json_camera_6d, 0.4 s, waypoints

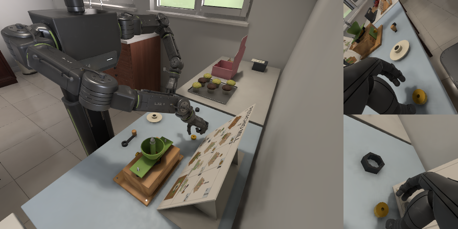R 113 85 771, -4 79 62, 98 -9 18, 42, tips 12 12 104, 20 67 105, 5 67 105, -8 34 56, -18 33 50. L -18 -115 1018, -4 79 62, 31 -57 76, 42, tips 13 -12 104, 20 -67 105, 5 -67 105, -8 -34 56, -18 -33 50. Base. Camera 591, 4 -79 -62
{"right": {"position": [0.113, 0.085, 0.771], "rotation": [-0.197, -0.612, 0.766, 0.980, -0.090, 0.180], "gripper": 0.042, "thumb": [0.012, 0.012, 0.104], "index": [0.020, 0.067, 0.105], "middle": [0.005, 0.067, 0.105], "ring": [-0.008, 0.034, 0.056], "little": [-0.018, 0.033, 0.050]}, "left": {"position": [-0.018, -0.115, 1.018], "rotation": [-0.949, -0.222, 0.223, 0.313, -0.575, 0.756], "gripper": 0.042, "thumb": [0.013, -0.012, 0.104], "index": [0.020, -0.067, 0.105], "middle": [0.005, -0.067, 0.105], "ring": [-0.008, -0.034, 0.056], "little": [-0.018, -0.033, 0.050]}, "base": [0.000, 0.000, 0.000]}

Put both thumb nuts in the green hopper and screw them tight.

{"right": {"position": [0.110, 0.109, 0.802], "rotation": [-0.198, -0.611, 0.767, 0.979, -0.091, 0.180], "gripper": 0.042, "thumb": [0.013, 0.012, 0.104], "index": [0.020, 0.067, 0.105], "middle": [0.005, 0.067, 0.105], "ring": [-0.008, 0.034, 0.056], "little": [-0.018, 0.033, 0.050]}, "left": {"position": [-0.027, -0.088, 1.043], "rotation": [-0.949, -0.222, 0.224, 0.313, -0.575, 0.756], "gripper": 0.042, "thumb": [0.013, -0.013, 0.104], "index": [0.020, -0.067, 0.105], "middle": [0.005, -0.067, 0.105], "ring": [-0.008, -0.034, 0.055], "little": [-0.017, -0.033, 0.050]}, "base": [0.000, 0.000, 0.000]}
